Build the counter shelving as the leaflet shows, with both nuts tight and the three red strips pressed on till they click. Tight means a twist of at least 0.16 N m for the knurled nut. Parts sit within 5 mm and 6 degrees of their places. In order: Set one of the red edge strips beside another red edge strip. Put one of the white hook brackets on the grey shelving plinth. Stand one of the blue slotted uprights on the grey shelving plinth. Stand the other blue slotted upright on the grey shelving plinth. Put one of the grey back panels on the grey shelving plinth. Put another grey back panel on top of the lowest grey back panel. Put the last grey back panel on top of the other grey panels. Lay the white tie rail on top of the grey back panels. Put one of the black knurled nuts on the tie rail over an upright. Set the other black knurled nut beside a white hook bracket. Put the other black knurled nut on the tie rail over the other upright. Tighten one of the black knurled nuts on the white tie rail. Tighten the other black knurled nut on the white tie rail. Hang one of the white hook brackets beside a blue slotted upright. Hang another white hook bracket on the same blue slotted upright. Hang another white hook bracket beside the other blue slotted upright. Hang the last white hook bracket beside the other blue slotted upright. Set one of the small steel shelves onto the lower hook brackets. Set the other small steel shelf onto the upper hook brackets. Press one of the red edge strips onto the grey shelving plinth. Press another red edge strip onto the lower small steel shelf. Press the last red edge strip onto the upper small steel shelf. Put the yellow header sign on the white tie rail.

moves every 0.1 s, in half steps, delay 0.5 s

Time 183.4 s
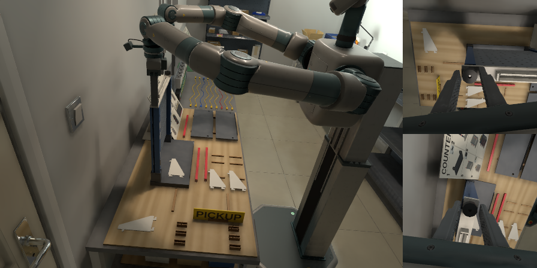C531 R467606564500600500599500512039e541544608 L464606484500600500475500597038e529552429

R503498498500350500500 L504498500500350500500
R503498501500350500500 L504498500500350500500
R502498499500352500500 L503498501500352500500e498494513
R503498501500352500500 L502498499500352500500
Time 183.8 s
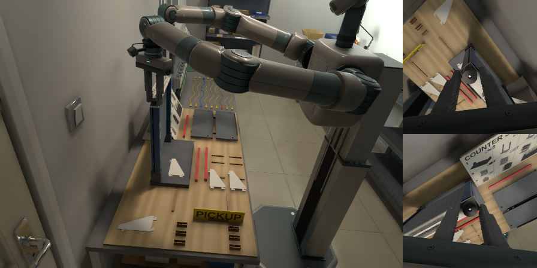C531 R467606564500600500557500582039e540546608 L464606484500600500411500546038e529551429

R503498501500352500500 L502496499500352500500
R504498500500350500500 L504498500500350500500e499494510
R504498500500350500500 L504498500500350500500
R504498500500350500500 L504498500500350500500
